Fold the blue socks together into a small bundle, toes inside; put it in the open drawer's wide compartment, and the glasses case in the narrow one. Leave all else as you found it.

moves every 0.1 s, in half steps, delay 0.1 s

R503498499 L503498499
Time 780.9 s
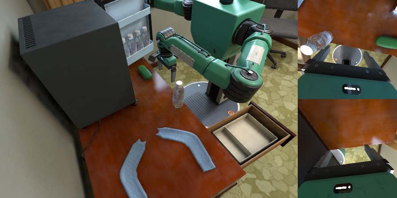C548 R456659540500600500452500588110e497616622 L515647424501600499451501587110e575604354

L503486499
L500466500
L498440499
L500418496
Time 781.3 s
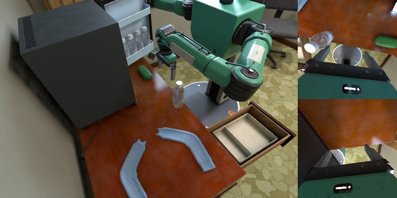C548 R456659540500600500452500588110e497616622 L514640424501600499451501587110e575600355

L507410479e518438500
L516414457e541432490
L529432436e557460478
L539456419e575474470
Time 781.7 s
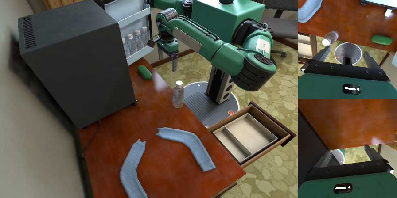C548 R456659540500600500452500588110e497616622 L518622415501600499451501587110e583589353

L541474409e585478468
L544480408e581494471
L546482409500498500500
L547484407498496499500
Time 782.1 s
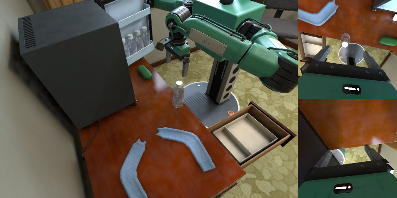C548 R456659540500600500452500588110e497616622 L527617395501600500450500587110e602587346

L547486407498494499500e577502482
L546488409500492500500e582494487
L548486410499490502500e574504489
L550488409497490501500e566516490
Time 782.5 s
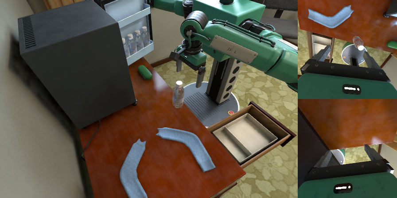C548 R456658540500600500452500588110e497616622 L537614375500600500445500584110e619588343

L550490409498488499500e563518492
L550490409500486500500e559518495
L549490411500486500500e551518498
L551492412498484499500e550518499
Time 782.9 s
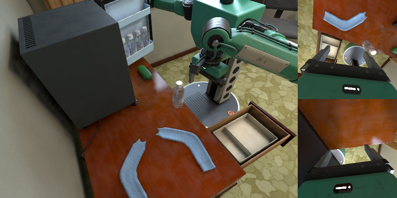C548 R456659539500600500452500588110e497616622 L548612355500600500437500578110e633592342

L551492412498484499500e545516501
L551492412500484500500e542514502
L550492413500486500500
L546490418497486501500
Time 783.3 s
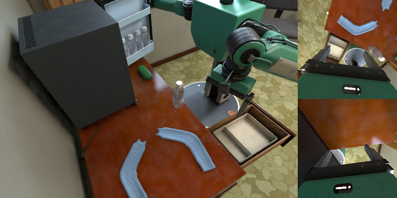C548 R456658539500600500452500588110e497616622 L559611336500600501429499570110e643596342

L538492432497488501500e520496504
L528494451498492499500e518492505
L516494474498496499500e504494502
L506498492e500498500
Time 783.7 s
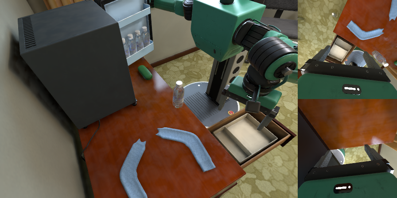C548 R456658539500600500452500588110e497616622 L565610325500600500424500566110e647595343

hold
L502498501
hold
B504497494
B514489479
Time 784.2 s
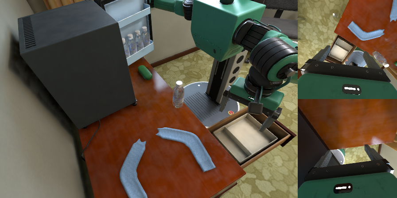C548 R456658540500600500452500588110e497616622 L565610324500600500424500566110e646595343

B526480462
B534475451
B534474450
B528479458
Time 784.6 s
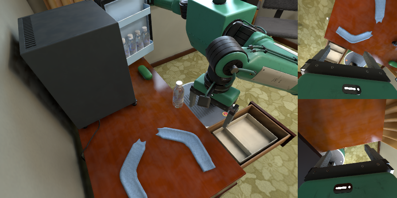C548 R446659561501600500463500593110e498616639 L528610334500600500433500574110e607595342

B516488475
hold
hold
hold
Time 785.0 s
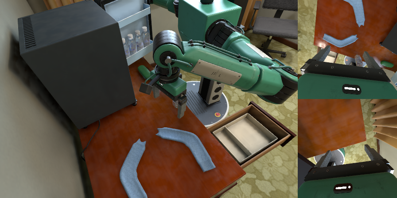C548 R444658572500600500469500595110e500616645 L512609340500600500438500578110e596595343

hold
hold
hold
hold
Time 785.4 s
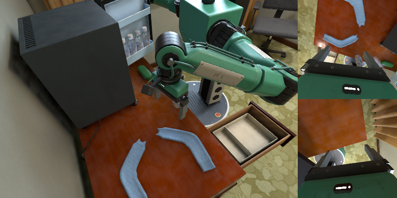C548 R443659572500600500469500595110e499616645 L511610340500600500438500578110e596595343

hold
hold
hold
R502496501 L502494501
R502484501e496488498 L502484501e497486501
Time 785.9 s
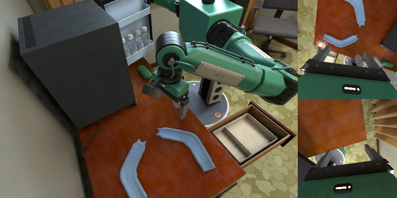C548 R444658572500600500469500595110e499616645 L512610340500600500438500578110e596595343

R502470501e496474498 L502470501e497472501
R502458501e496466498 L502458501e496464500
R502454501e496462498 L504452502e496460500
R502458501e496462498 L502458501e496460500
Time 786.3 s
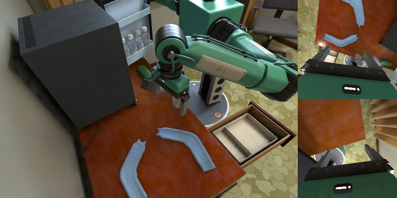C548 R444651572500600500469500595110e499609645 L512602340500600500438500578110e595588344

R502456501e496462498 L502458501e496460500
R502458501e496460498 L502458501e497458501
R502462501e496462498 L502462501e497462501
R502466501e496468498 L502466501e496468500
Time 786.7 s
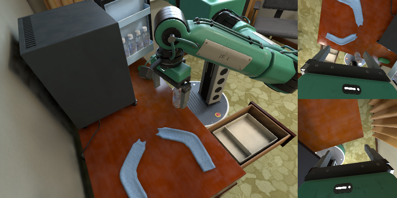C548 R444642571500600500469500595110e499600645 L512594340500600500438500578110e595579344

R502468501e496470498 L502466501e498468499
R502462501e496464498 L502460501e498460499
R502458501e498458499 L504458502e498456499
R502458501e498456499 L504458502e498456499
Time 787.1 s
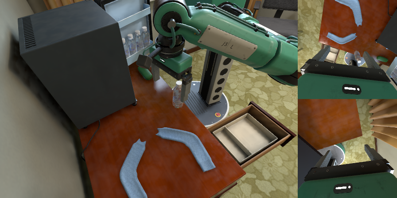C548 R443634572500600500469500595110e499592645 L512585340500600500438500578110e595571343

R502466501e498458499 L502466501e500460500
R502478501e498472499 L502478501e500472500
hold
hold
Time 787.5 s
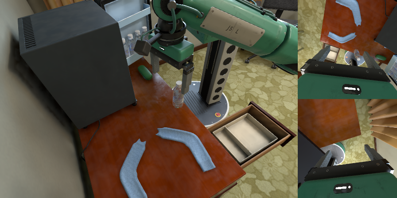C548 R444629572500600500469500595110e499586645 L512580340500600500438500578110e596565343

hold
hold
hold
L496512503500490500497
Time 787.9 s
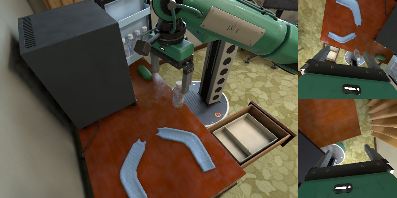C548 R444629572500600500469500595110e499586645 L512580340500600500438500578110e596565343

L487528502500478500491
L481546501500466500500
L478556502500456500493
L477564501500452500500
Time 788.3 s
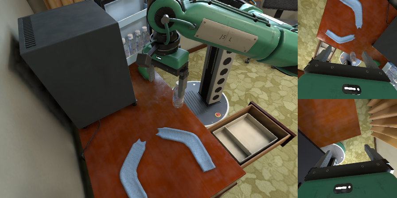C548 R443629572500600500469500595110e499586645 L508589340501600500420501560094e595568343

L474566502499450502494
L474566502499450502500
L476566503499450502493e485508499
L474566502501450503500e482504500
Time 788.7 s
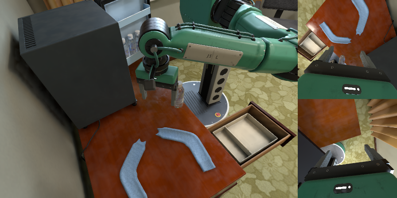C548 R443628572500600500469500595110e499586645 L502605340501600499403501526081e592570343

L473568504502450501494e479504500
L474566502500452500500
L474566502499450502493
L474566502499450502500
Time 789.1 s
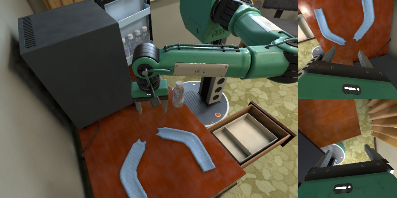C548 R443629572500600500469500595110e499586645 L495620341501600500401501488068e588572343

L474568502500450500493
L474568502500450500500
L474566502499450502494
L474566502499450502500
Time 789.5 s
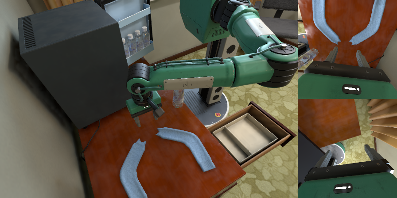C548 R443629572500600500469500595110e499586645 L489635341501600500413501451055e582576343

L474566502499450502493e466512505
L474566502499450502500e460508506
L473566504501450503494
L476564503501452503500
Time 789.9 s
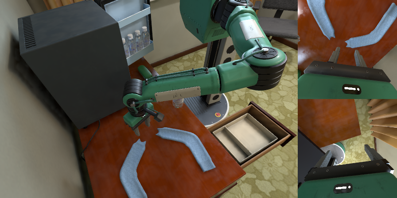C548 R444629572500600500469500595110e500586645 L482651341501600500438501422042e574578344

L477558501500456500500
L483544502500466500500
L489530503499478502500
L496512500499488502500
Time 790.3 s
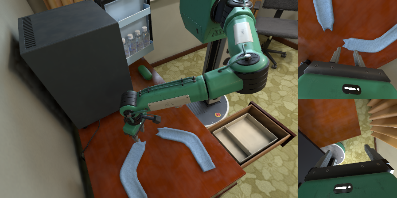C548 R443629572500600500469500595110e500586645 L478661341501600500460500408042e568582345

L500502500500496500497
hold
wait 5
L504496502
hold
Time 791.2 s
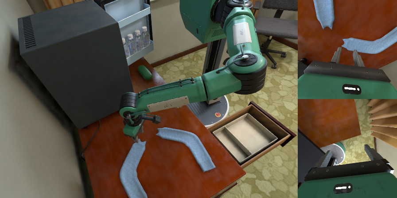C548 R443628572500600500469500595110e500586645 L478662341501600500462500407039e568582345

hold
hold
L500514500
L498534499
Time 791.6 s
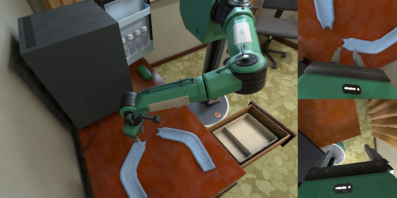C548 R444628572500600500469500595110e500586645 L478663341501600500462500407039e568583345

L497552496
L496560495e477518508
L496554498
L500542500
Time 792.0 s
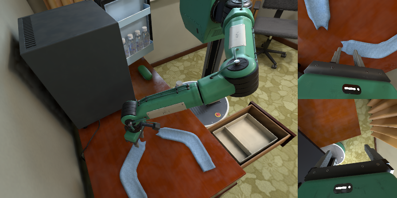C548 R443628572500600500469500595110e500585645 L476675341501600500462501407039e564587347

L503532499
L502522501
L502512501
hold
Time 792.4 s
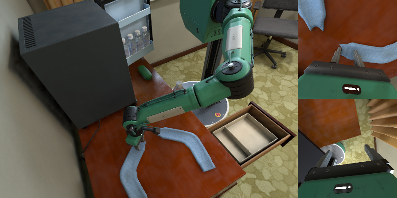C548 R444628572500600500469500595110e500585645 L477681341501600500462501407039e562590347

hold
L502498501
L502498501499500502490
L501498498500500500490
L500498496500500500490
L498498495500500500490
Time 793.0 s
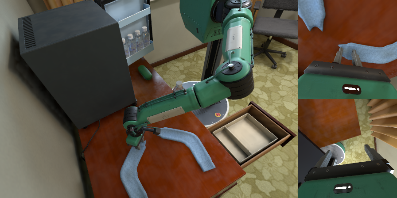C548 R444628572500600500469500595110e500585645 L476681340501600500462500407029e562590347

L498498495500500500490
L500500496500500500490
L500500496500500500491
L501498498500500500495
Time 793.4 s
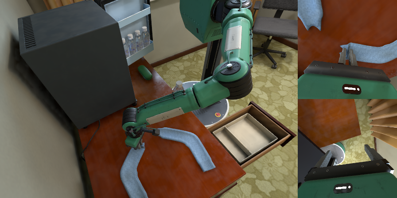C548 R443628572500600500469500595110e500585645 L476681339501600500462500407009e562590347

hold
hold
hold
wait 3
L499478493
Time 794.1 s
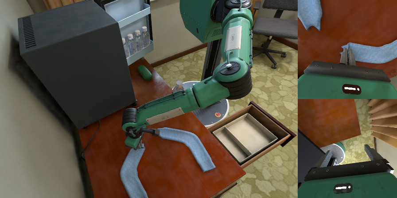C548 R443628572500600500469500595110e500585645 L476681339501600500462500407003e562590347

L495452484
L492424477
L490408472e498468499
L490400463e496462500
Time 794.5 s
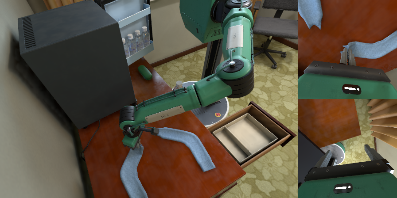C548 R444628572500600500469500595110e500586645 L474669335500600500462500407003e563585347

L491398457e492468502
L493402449e488468505
L496408444
L499410438
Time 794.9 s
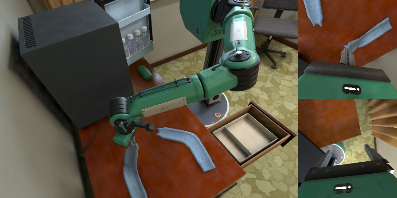C548 R443628572500600500469500595110e500586645 L472647324500600501462501407003e562578347

L502414433
L504418428
L506418429
L514418431498506499500
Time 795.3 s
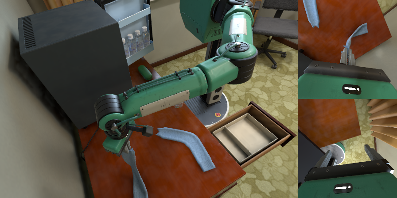C548 R444628572500600500469500595110e500586645 L473629309500600501462501408003e556573350

L528422438498512499500
L550438456498520499500e516472499
L569454477497528501500e560476480
L579474496500532500500
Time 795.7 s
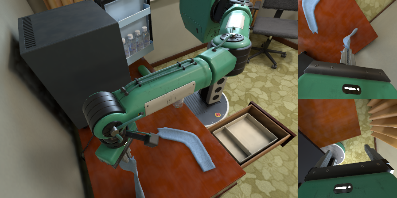C548 R443629572500600500469500595110e500585645 L480614298500600500451500413003e561567349

L579488510501534498500
L575496517500534500500
L576498520500534500500
L577496521503534499500
